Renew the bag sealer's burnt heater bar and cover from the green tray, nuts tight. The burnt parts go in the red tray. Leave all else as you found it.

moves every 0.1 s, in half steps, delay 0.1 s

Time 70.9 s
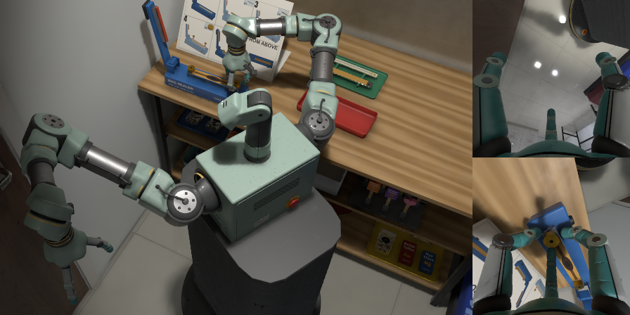C553 R507827571500600500401500486038t500473647i523513646m477514646e577767567 L411785378500600500583500556142t500582647i571459647m429459647e392743442

Rt500504500i497499500m503498500
R503498499500498500500t500505500i496498500m504497500
R503498499500496500500t500505500
Rt500505500i497498500m504497500
Rt500505500i496498500m504498500
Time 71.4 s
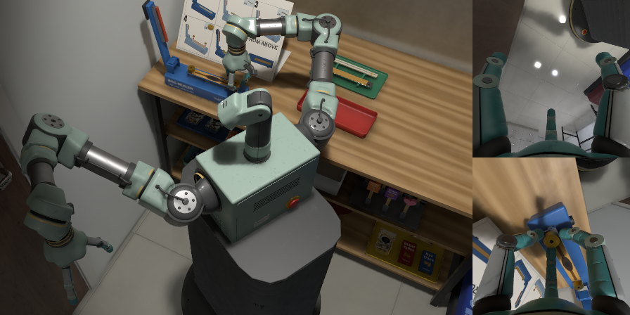C553 R507827571500600500401500485029t500478647i520511646m480512647e577767567 L411785378500600500583500556142t500582647i571459647m429459647e392743442

Rt500505500m500499500
R502498497500492500500t500505500i496498500m499500500
R502498497500454500500t500503498i496498498m506497497
R501498498500412500500t500508495i490494494m514492493
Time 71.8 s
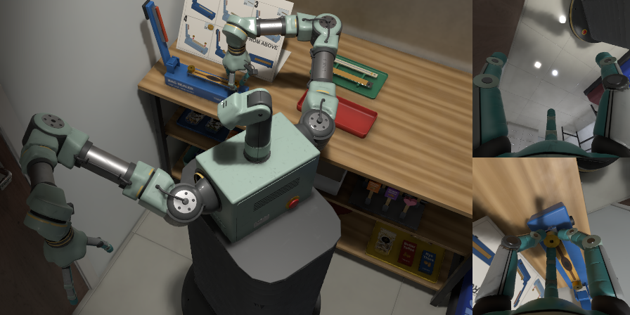C553 R507827571500600500402500482025t500482647i517511647m480511647e577767567 L411785378500600500583500556142t500582647i571459647m429459647e392743442

R501498498500380500500t500511494i487491492m518490491
R501498498502370501500i489492494m517492492
R501496498502368501500t500511495i488492494m517492492
R501496498500366500500t500513494i486492493m519491491
